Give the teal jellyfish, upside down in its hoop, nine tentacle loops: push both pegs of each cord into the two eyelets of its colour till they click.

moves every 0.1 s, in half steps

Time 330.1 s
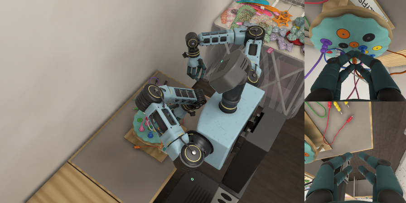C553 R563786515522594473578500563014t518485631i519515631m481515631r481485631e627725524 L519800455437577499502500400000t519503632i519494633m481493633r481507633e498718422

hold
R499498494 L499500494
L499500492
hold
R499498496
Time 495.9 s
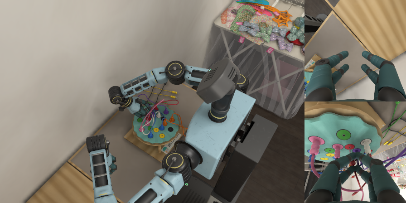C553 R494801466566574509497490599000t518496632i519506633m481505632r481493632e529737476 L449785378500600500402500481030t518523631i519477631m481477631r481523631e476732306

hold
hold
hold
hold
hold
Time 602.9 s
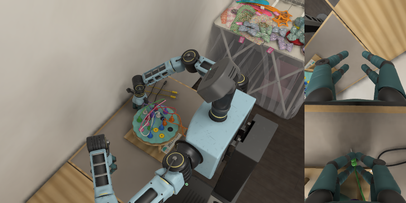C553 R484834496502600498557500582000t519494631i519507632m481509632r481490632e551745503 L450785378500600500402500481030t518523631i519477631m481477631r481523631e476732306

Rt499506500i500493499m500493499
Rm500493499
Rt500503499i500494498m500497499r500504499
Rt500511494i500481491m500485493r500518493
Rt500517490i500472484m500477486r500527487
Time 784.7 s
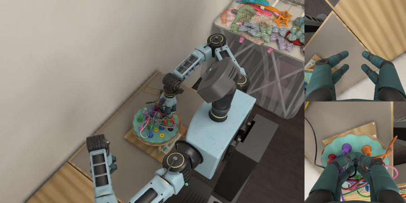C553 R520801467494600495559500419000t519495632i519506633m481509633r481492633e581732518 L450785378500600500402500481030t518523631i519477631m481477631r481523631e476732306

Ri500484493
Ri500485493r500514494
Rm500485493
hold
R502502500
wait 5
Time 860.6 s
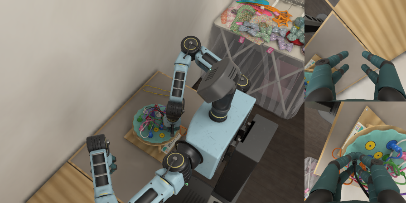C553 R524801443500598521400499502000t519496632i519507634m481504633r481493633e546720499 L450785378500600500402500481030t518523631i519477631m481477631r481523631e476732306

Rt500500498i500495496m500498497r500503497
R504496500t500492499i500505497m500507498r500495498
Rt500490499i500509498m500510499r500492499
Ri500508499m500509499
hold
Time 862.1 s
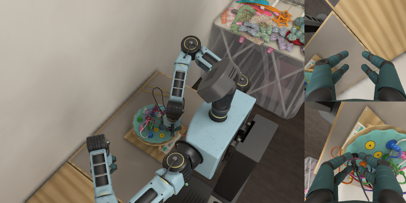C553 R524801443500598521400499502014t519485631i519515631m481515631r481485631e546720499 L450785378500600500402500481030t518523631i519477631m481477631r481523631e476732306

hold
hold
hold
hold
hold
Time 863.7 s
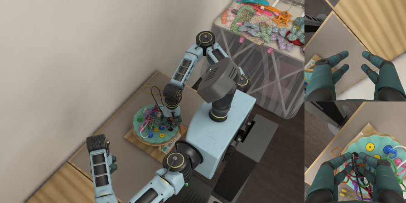C553 R524798447502599487401500484014t519485631i519515631m481515631r481485631e565724513 L450785378500600500402500481030t518523631i519477631m481477631r481523631e476732306

R501496508486492498500
R501498504
hold
hold
Rm500501501
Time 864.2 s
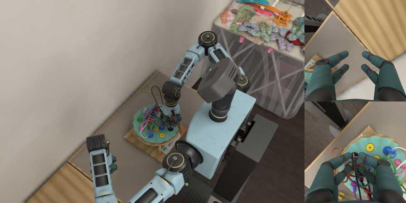C553 R524798447503599483402500481014t519485631i519515631m481515631r481485631e569726515 L450785378500600500402500481030t518523631i519477631m481477631r481523631e476732306

Rt500497500i500503500m500504501r500497500
Rm500505501
hold
Rm500504500
hold
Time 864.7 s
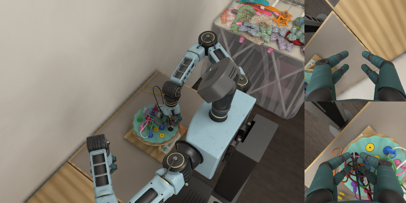C553 R524798447503599483402500481019t519482631i519518631m481518631r481482631e569726515 L450785378500600500402500481030t518523631i519477631m481477631r481523631e476732306

Rm500503500
hold
R501496504496498500500
R501494508494496499500
R501492512490494499500
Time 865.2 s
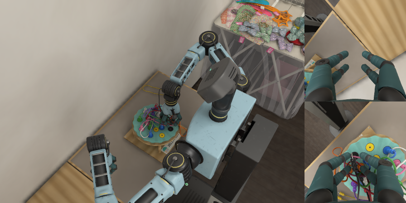C553 R524798448504598481402500480019t519482631i519518631m481519631r481482631e570726515 L450785378500600500402500481030t518523631i519477631m481477631r481523631e476732306

R500492514490494499500m500501500
R501494512
hold
R502498502
hold
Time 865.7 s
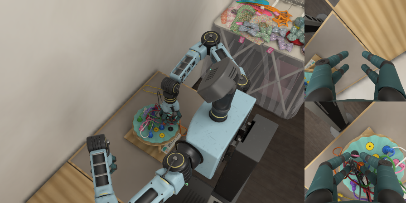C553 R524797449505597478402500478019t519482631i519518631m481519631r481482631e572727516 L450785378500600500402500481030t518523631i519477631m481477631r481523631e476732306

Rm500500501
hold
Rm500499500
hold
Rt500494500i500506500m500506500r500494500
Rt500488500i500512500m500514500r500488500
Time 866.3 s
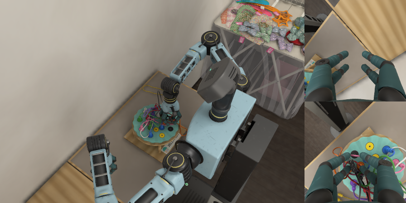C553 R524797449505597478402500478020t519482631i519518631m481518631r481482631e572726516 L450785378500600500402500481030t518523631i519477631m481477631r481523631e476732306

Rm500516499
Rm500515499
Rm500511499
hold
Rm500503500
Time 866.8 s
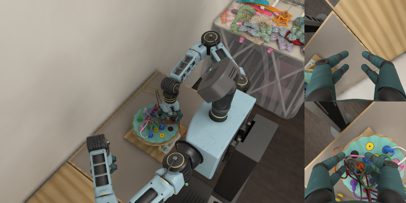C553 R524797449505597478402500478043t519470631i519529631m481535630r481470632e572726516 L450785378500600500402500481030t518523631i519477631m481477631r481523631e476732306

Rm500501500
Rm500499500
Rm500498500
Rm500498501
Rm500497501
Rm500497501
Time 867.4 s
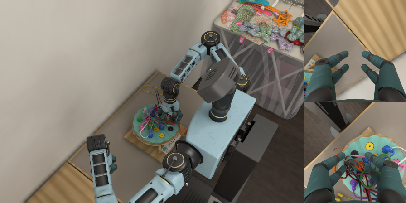C553 R524797449505597478402500478043t519470631i519530631m481533631r481470632e572726516 L450785378500600500402500481030t518523631i519477631m481477631r481523631e476732306

Rm500497500
hold
hold
R505494509498484500500m500499500
R506490515496470500500t500503500i500497500m500496500r500503500
R506488517496466500500t500506499i500491498m500492499r500509498
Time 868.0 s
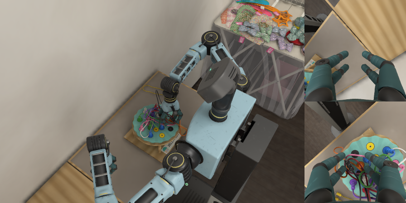C553 R524796450507597478404500472043t519470631i519529631m481530631r481470632e573727516 L450785378500600500402500481030t518523631i519477631m481477631r481523631e476732306

R504488515496470500500t500504500i500495500m500496500r500505500
R505488511498476500500t500508500i500492500m500492500r500508500
R503490508498480498500t500506499i500490498m500490498r500510498
R503490508498482500500t500503500i500496500m500496500r500504500
R503490508500482500500t500504500i500496500m500496500r500504500
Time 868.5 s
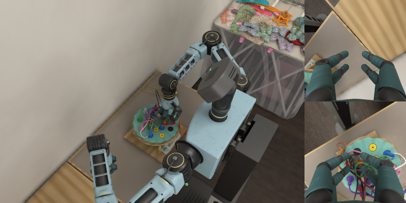C553 R525794452511597477410500456022t519480630i519518630m481519630r481482630e574727516 L450785378500600500402500481030t518523631i519477631m481477631r481523631e476732306

R503490508498482500500t500503501m500498501
R503490506500482500500t500501500i500499500m500499500r500501500e498490500
Rt500508497i500486495m500486495r500515495
R502496502t500501500i500499500m500499500r500501500
Rt500507498i500490497m500490497r500511497
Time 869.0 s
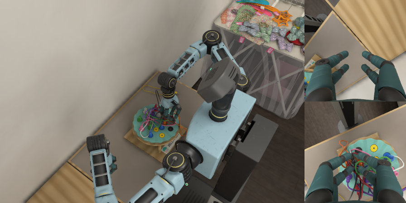C553 R525793454513597478415500448012t519485630i519513629m481513629r481487629e573725516 L450785378500600500402500481030t518523631i519477631m481477631r481523631e476732306

Rt500497502i500506503m500505503r500494503
Rt500498501i500505502r500495502
hold
hold
R507498505495498495500
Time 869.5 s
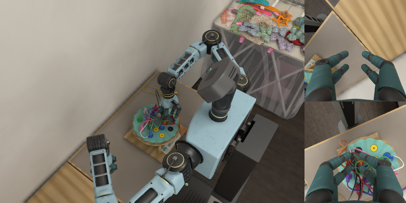C553 R525792454513597478415500447016t519483631i519516631m481516631r481484631e573725516 L450785378500600500402500481030t518523631i519477631m481477631r481523631e476732306

R513494508487494492500m500501500e515520506
R516492504483490490500e521584507 Le498498502
R519492510481492490500e534652500
R524498521e544682487
R531506530493500495500e552680472
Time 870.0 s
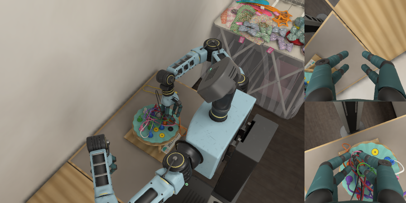C553 R527791455520593470418499443017t519483631i519516631m481517631r481484631e577742517 L450785378500600500402500481030t518523631i519477631m481477631r481523631e476732306

R529510528e542658457
R522514519500504498500e526636449
Re512596455
hold
hold
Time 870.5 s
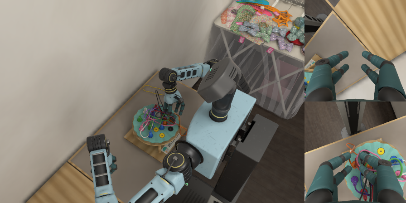C553 R530793458521592468417499444017t519483631i519516631m481517631r481484631e583766509 L450785378500600500402500481030t518523631i519477631m481477631r481523631e476732306

R504502500
hold
hold
R502506498502508500500e503494504
R500512498504514502500e509484511
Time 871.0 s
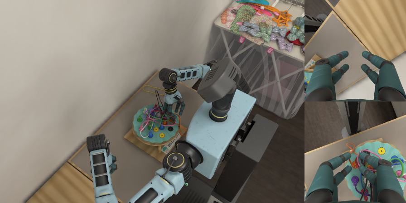C553 R531793458521593469417500445017t519483631i519516631m481517631r481484631e583767509 L450785378500600500402500481030t518523631i519477631m481477631r481523631e476732306

R493512493504514502500e501482510
R487508490e489482509
R482504486e475486503
R478502483e470488500
R478502483500496500500e468488500
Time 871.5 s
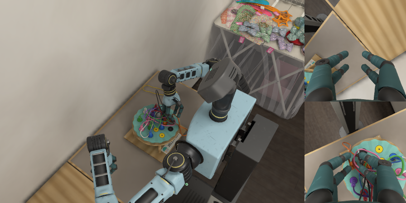C553 R528795456518593469413500450017t519483631i519516631m481517631r481483631e581764510 L450785378500600500402500481030t518523631i519477631m481477631r481523631e476732306

R480504485500494500500e470488498
R487508490e480486502
R495512495500496500500e492488503
Rr500501499e499490506
R502508500m500502500
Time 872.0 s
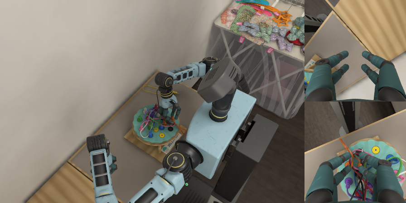C553 R525796454519593470415501448017t519483631i519516631m481515631r481483631e578761510 L450785378500600500402500481030t518523631i519477631m481477631r481523631e476732306

Rm500503500
Rm500504501
hold
Rm500505502
hold
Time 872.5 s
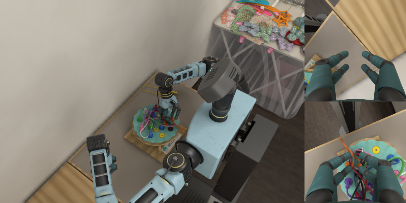C553 R525797454519593470415501447017t519483631i519516631m481515630r481483630e578761511 L450785378500600500402500481030t518523631i519477631m481477631r481523631e476732306

Rr500500501
R509502495501508504500m500505502
R517504490505514507500
R526506487
R532506486m500504501r500499501
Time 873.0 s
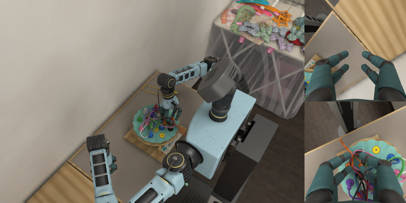C553 R526797453516594471412500452017t519483631i519516631m481518632r481484631e580761511 L450785378500600500402500481030t518523631i519477631m481477631r481523631e476732306

R534506488500504500500
R533504492r500498500
R529502495m500501500
R524500499m500499499
R518494500500500500500m500497499
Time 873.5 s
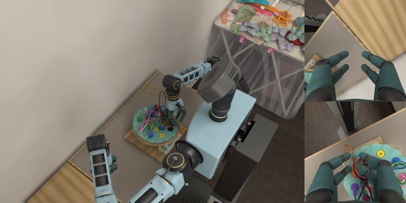C553 R532798452515594471412499453017t519483631i519516631m481520632r481482631e584761512 L450785378500600500402500481030t518523631i519477631m481477631r481523631e476732306

R512490501
R504484500r500501500
R498478498
R493476495
R489476493
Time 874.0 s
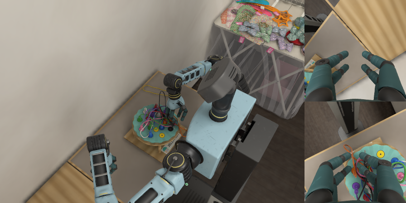C553 R532795452515594471412499453017t519483631i519516631m481518631r481483631e584760512 L450785378500600500402500481030t518523631i519477631m481477631r481523631e476732306

R489484495
hold
hold
hold
hold
R497496490493500495500
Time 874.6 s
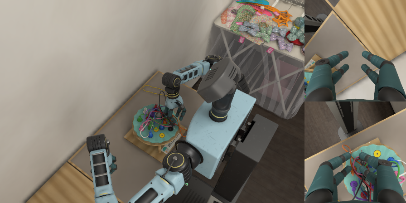C553 R531793451515594471412500453017t519483631i519516631m481518631r481483631e581760512 L450785378500600500402500481030t518523631i519477631m481477631r481523631e476732306

R491494477485498490500
R486494468479498487500
R484496466477498487500
R489508474483498492500
R494520485
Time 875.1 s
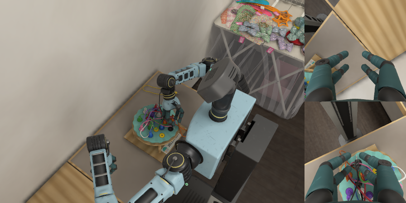C553 R528792446522589461412501452017t519483631i519516631m481518631r481483631e577762510 L450785378500600500402500481030t518523631i519477631m481477631r481523631e476732306

R499528494
R500528502
R497520510
R494512517
R489506521
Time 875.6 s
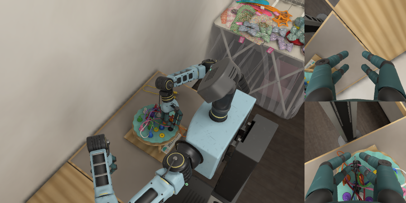C553 R527797446523588459412500452017t519483631i519516631m481518631r481483631e578764509 L450785378500600500402500481030t518523631i519477631m481477631r481523631e476732306

R489504523
R492504519
R494504515
R497502510
hold
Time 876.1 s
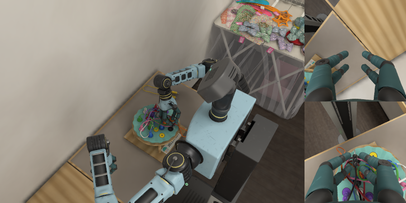C553 R525798450523588459412500452017t519483631i519516631m481518631r481483631e578764509 L450785378500600500402500481030t518523631i519477631m481477631r481523631e476732306

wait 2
Rr500499500
hold
R502502500498500500500
R500504500494500497500
R498506502491500495500
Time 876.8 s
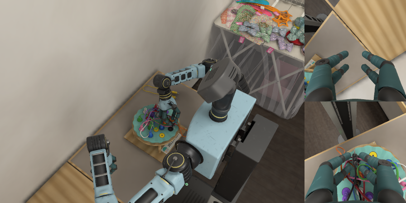C553 R525798450523588458412500452017t519483631i519516631m481518631r481482631e578764509 L450785378500600500402500481030t518523631i519477631m481477631r481523631e476732306

R500510502491500495500
R500512502t500504500i500495500m500495500r500505500
R504510500
Rt500504500i500495500m500495500
R506502503t500504500i500495500m500494500r500505500
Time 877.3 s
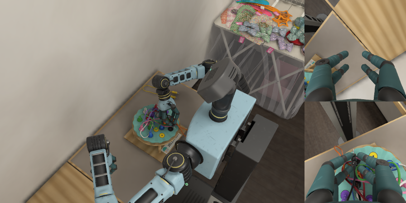C553 R525799450525586455412500452008t519487631i519512631m481514631r481487631e578765509 L450785378500600500402500481030t518523631i519477631m481477631r481523631e476732306

R506498503t500504500i500495500m500494500r500504500
R506498503t500504500i500495500m500494499r500504500
Rt500504500i500495500m500493499r500505500
Rt500504500i500495500m500492499r500505500
Rt500504500i500495500r500505500
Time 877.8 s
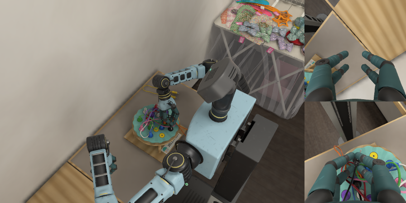C553 R525799450525586455412500452000t519492631i519506632m481512633r481491632e579765509 L450785378500600500402500481030t518523631i519477631m481477631r481523631e476732306

Rt500505500i500494500m500497499r500506500
Rt500506500m500497498r500507499
Rt500506500r500508499
Rt500504498i500493497m500490497r500506498
Rt500509496i500485493m500482494r500512495
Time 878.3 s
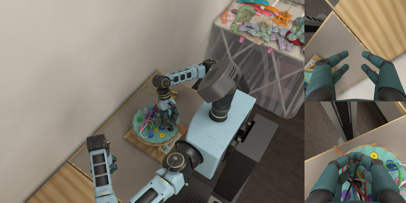C553 R525799450525586455412500452000t519494633i519506633m481513633r481494633e579765509 L450785378500600500402500481030t518523631i519477631m481477631r481523631e476732306

Rt500513493i500478489m500475490r500519490
Rt500516491i500474485m500472486r500523487
Ri500475486
hold
Rt500515492m500473486
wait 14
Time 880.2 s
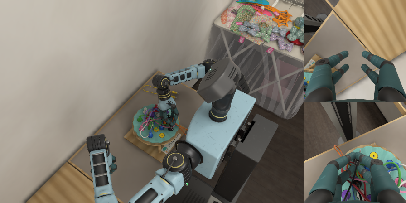C553 R525799450525586455412500452000t519495632i519505633m481511633r481494632e579765509 L450785378500600500402500481030t518523631i519477631m481477631r481523631e476732306

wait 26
R509500495t500520488i500468478m500465479r500530480
R513500490t500522486i500465475m500463476r500533477
R518500486m500462476
R520500484t500522487m500463476
R516500486t500514492i500475484m500472484r500523485
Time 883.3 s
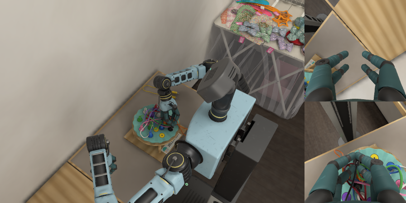C553 R526799448525586455412500452000t519496631i519505633m481511633r481494632e579765509 L449785378500600500402500481030t518523631i519477631m481477631r481523631e476732306

Rt500499498i500495494m500491494r500504495
R509500495t500488500i500510498m500505498r500490499
Rt500488500i500512499m500507498r500488499
Rm500508499r500487500
Rm500506499r500493500
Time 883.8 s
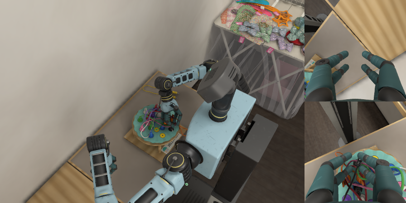C553 R528799447525586455412500452014t519484631i519514631m481517631r481485631e580765509 L450785378500600500402500481030t518523631i519477631m481477631r481523631e476732306

Rr500498500
hold
R500498500i500501500m500499500
R500496502m500498500
R498490504
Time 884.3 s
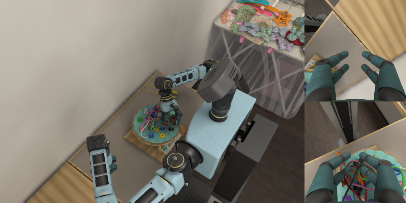C553 R527799447525586455412500452018t519483631i519517631m481520631r481483631e580765509 L450785378500600500402500481030t518523631i519477631m481477631r481523631e476732306

R495482507m500498500
R491474511
R488466515
R488460513
R495458509
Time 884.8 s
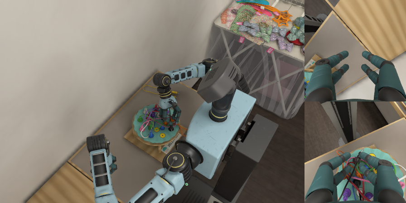C553 R525794449525586455412500452018t519483631i519517631m481518631r481483631e578763510 L450785378500600500402500481030t518523631i519477631m481477631r481523631e476732306

R501462504
R510470503
hold
hold
hold
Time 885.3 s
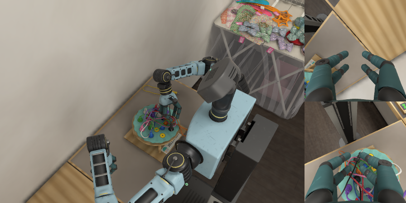C553 R526789450525586455412500452019t519483631i519517631m481518631r481483631e577761510 L450785378500600500402500481030t518523631i519477631m481477631r481523631e476732306

hold
hold
R504502486502512502500
R505506474506522503500
R505510462507534505500
R505512458509540505500
